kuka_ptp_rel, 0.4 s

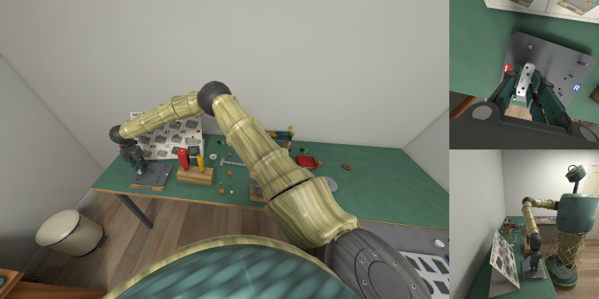R joints 100 2 60 73 -70 -66 -84, 808 171 72, -1 -1 -100, -52 -85 1, 20. Torso joints 673. Base. Head -24 44. Camera 125 -34 726, 66 -30 -69, -41 -91 0

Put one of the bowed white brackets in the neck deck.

PTP_REL {A1 -0.18, A2 -0.10, A3 -0.10, A4 -0.26, A5 -0.01, A6 0.09, A7 -0.14}
GRIP(0.4)
